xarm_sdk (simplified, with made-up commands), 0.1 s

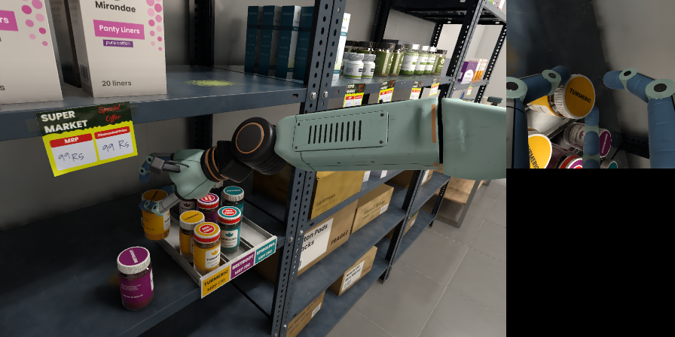R 610 262 1016, 71 48 -52, 70 -57 43, 46, tips 0 -33 147, 21 12 144, -30 19 147. Base. Camera 104 416 1295, 72 -57 -40, -59 -80 8
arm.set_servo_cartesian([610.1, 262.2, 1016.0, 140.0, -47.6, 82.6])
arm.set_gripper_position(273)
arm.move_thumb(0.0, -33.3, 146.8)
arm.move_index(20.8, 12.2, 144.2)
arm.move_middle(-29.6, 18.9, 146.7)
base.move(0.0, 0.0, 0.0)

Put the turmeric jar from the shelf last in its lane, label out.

arm.set_servo_cartesian([615.2, 257.2, 1021.0, 140.0, -47.6, 76.6])
arm.set_gripper_position(184)
arm.move_thumb(0.0, -26.1, 145.0)
arm.move_index(20.5, 12.0, 144.1)
arm.move_middle(-22.9, 10.3, 144.4)
base.move(0.1, 0.0, 0.0)
